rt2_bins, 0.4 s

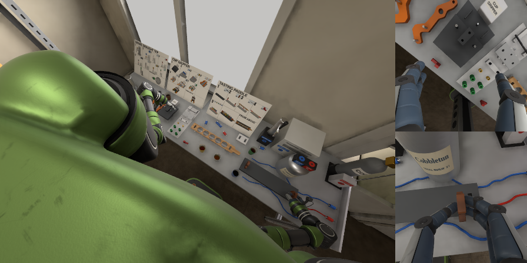R 419 -432 101, 65 -5 -76, -3 -100 4, 7, tips 0 -12 145, 12 12 146, -12 11 147. L 438 590 155, 4 3 -100, 64 -77 0, 126, tips 0 75 145, 12 -74 147, -12 -74 147. Base. Camera 84 37 990, 37 25 -89, 57 -82 0

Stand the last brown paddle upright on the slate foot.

0 121 115 127 128 128 129 255 128 128 128 128 128 128 128 128 128 128 128 128 128 128 128 0 128 128 128 128 128 128 128 128 128 128 128 128
